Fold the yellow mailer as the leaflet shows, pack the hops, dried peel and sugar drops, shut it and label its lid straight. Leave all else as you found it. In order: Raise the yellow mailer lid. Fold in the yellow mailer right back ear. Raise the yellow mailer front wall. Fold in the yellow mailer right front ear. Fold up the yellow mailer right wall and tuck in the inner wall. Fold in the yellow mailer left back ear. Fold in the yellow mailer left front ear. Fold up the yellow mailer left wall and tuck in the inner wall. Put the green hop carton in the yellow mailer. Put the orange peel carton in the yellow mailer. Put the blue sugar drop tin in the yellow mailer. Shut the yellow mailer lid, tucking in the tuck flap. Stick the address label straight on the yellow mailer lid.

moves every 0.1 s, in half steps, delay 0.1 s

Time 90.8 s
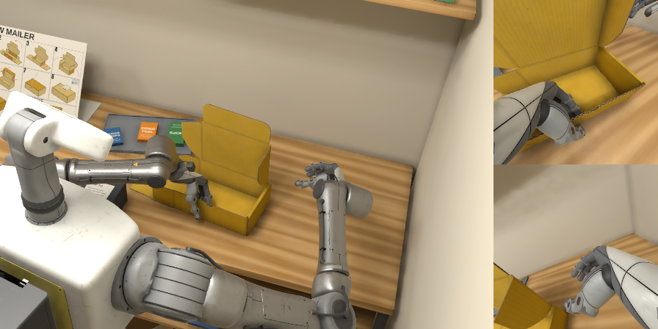C541 R558790569427551545556507583045t514520634i525581635m506582635r489582631e556772440 L486821561521585451452466419018t516467635i525432635m507432635r489435628e376774544

R497500502 Lr496472506
hold
Lm500498501
hold
Lm499498501
Lt500502500i500498500m499496501r496470506
L491530489m499495501r496469506
L490528487
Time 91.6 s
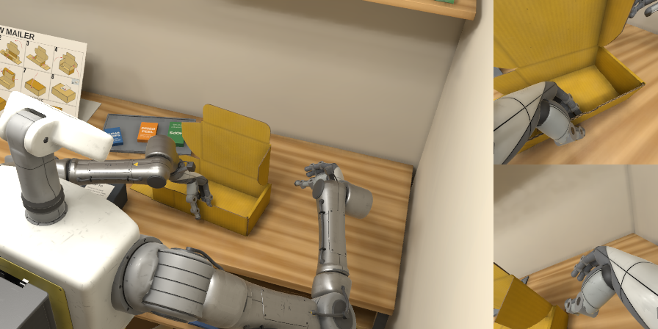C541 R557790569427551545556507583045t514520634i525581635m506582635r489582631e556772440 L486821561521585451452466419020t516467635i525431635m506432635r488434628e376774544

L490526487t499503499i500497500m500493500r496466505
L491520489t500502499i500499500m500495500r496469505
L492508491t499505500i500496500m500493500r496465504
L493496492493500500500t500502500i500498500m500498500r496468504
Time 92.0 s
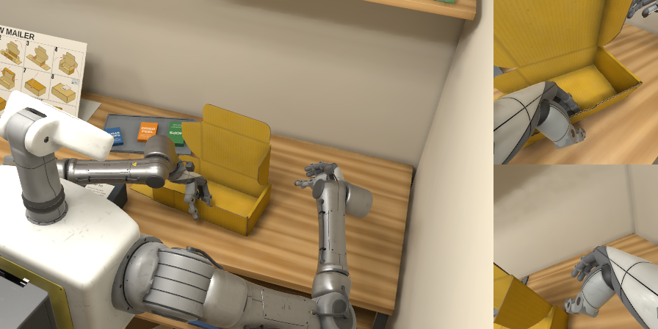C541 R557790569427551545556507583045t514520634i525581635m506582635r489582631e556772440 L486820560521584451452465420027t515470634i525429635m506425636r488428629e375774544

L495486496t499505500i500495500m500498500r496466502
R488498491495498496500t500501500m500499500r500499500 L496470500r497470501
R460496466485494486500 L497444507r498478499
R434494442478490478500i500499500r500498500 L496418509r501494499
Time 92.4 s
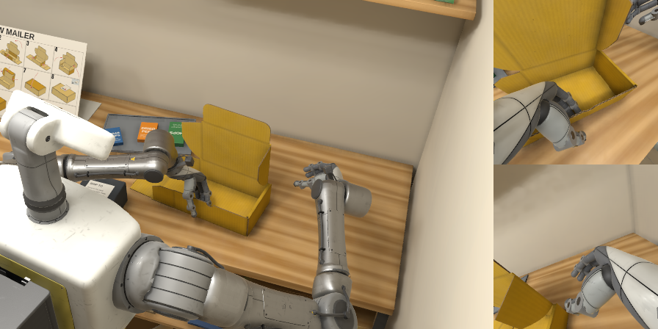C541 R556790568428554543555508583044t514521634i525581635m506581635r489582631e557772439 L485815559521583449452463420035t514475634i525424635m506423636r485397633e374772545

R424492432473490474500t500505500i500497500m500499500 L495406508r503516501
R421494431473488474500t500501500i500498500m500498500r500498500 L486418511501502497500t500502500i500497500m500498500r503519500
R421496435471488475500t500505500i500498500e519476489 L462452523501502495500r502518500
R422500440471488475500t500499500m500498500 L440482532504502491500t499503500i500497500m500497500r501511498
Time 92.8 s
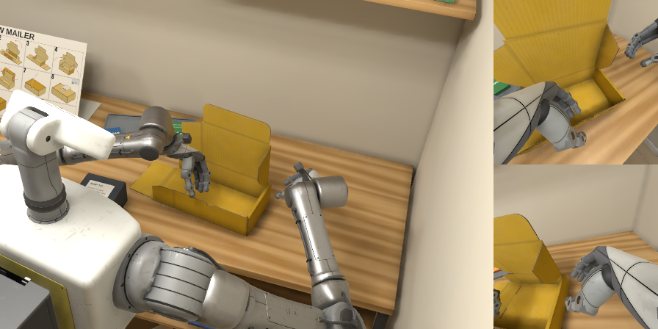C541 R541790553437573526551514585039t514524634i525579635m506580635r489580631e560770432 L483797562522583449451464420038t514476634i525422635m506422636r488411633e373765550

R421500447471486475500 L430494535504502488500t499504500i500497500m500497500r501505499
R417502464471486475500t500499500i500499500m500499500r500499500 L429494534504502488500i500497500
R411510493470488474500 L431492533505502490500t499504500i500496500m500496500r500498500e428488490
R407516521470488474500r500498500 L432494534505500490500t500502500i500498500m500498500e430486489
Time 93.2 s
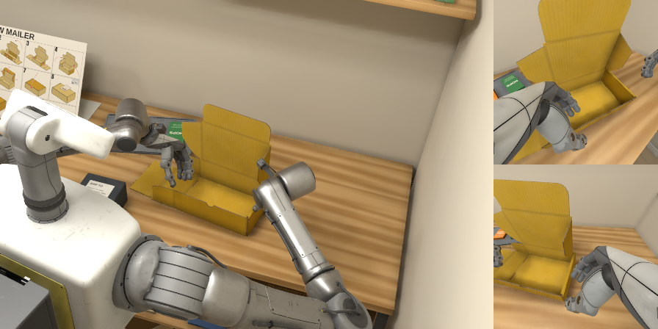C541 R525791543451587505548522585038t514523634i525578635m506578635r489579631e562766434 L469795569528583452447471420046t514480634i525418635m506418636r489418631e359764548

R405520541471486475500t500506499i500497500m500498500 L433494536504500488500t499504500i500496500m500496500r500496500
R402520547471488475500t500502500i500498500r500498500 L432494534504502488500t500502500i500498500m500498500r500498500
R402520547473488474500t500505499i500497499 L432492534507502489500t499505500i500495500m500495500r500495500
R418528538477490477500t500499500i500499500 L433494531507502489500t500502500i500499500m500499500r500499500
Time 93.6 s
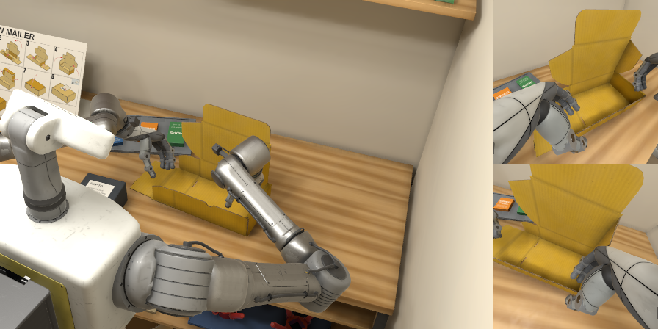C541 R506796551467593482546532583033t515527634i525575635m506576635r489577631e554763458 L456794577535582455444479420053t513484634i525415635m506414636r489414631e344761545

R456546520487494487500i500501500 L434494530505502490500t499504500i500496500m500496500r500496500
R489560505r500499500 L446494526504500491500t499504500i500496500m500496500r500496500
R503566498501500502500t500505500i500498500m500498500 L472496512
R503566498t500501500i500498500r500498500 L494498501
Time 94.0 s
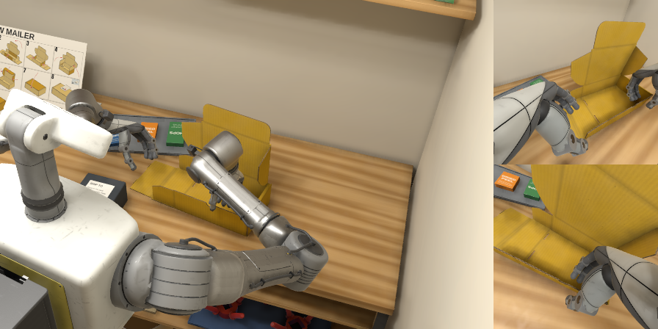C541 R498806555476593473546535582033t515526634i525576635m506576635r489576631e544764472 L443793584540581458443486419062t512488634i525410635m506410636r488409631e331757541

R503566498t500505499i500497499e489520490
R502560499t500499500i501500500
R502542499t500501500i500499500r500498500
R502528499500500500500t500508498i499496499m500497499r500497500
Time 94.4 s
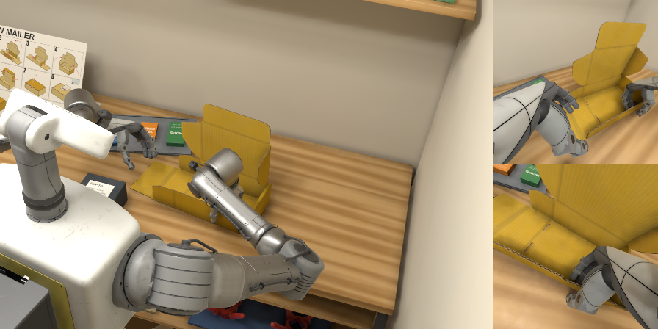C541 R498819555475593473546536582028t515530633i525573635m506574635r489574631e542768469 L443793584540581458443486419064t512489634i525409635m506409636r488408631e330757540

R503522498t500500501i500499500m500498500r500498500
R502522499t500501501i500497501m500497501r500497500
R501528497498500501500t500503499i500499500m500501501
R501532495t501517495i500494499m500499501
